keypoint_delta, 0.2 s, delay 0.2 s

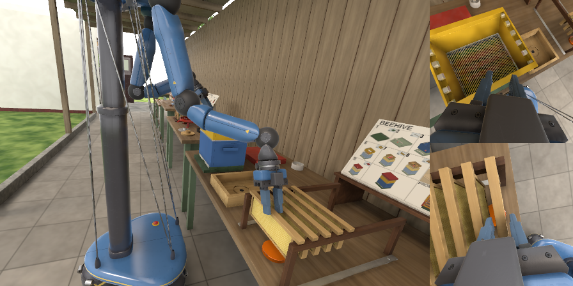R 213 360 534, 14 91 -39, -94 0 -33, 33. L -19 150 1236, 61 76 -20, -30 -1 -95, 36. Base. Camera 1227, 3 29 96, 100 -9 0

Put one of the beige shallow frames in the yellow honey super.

R500509500500500500500500500 L500500500 B500500500
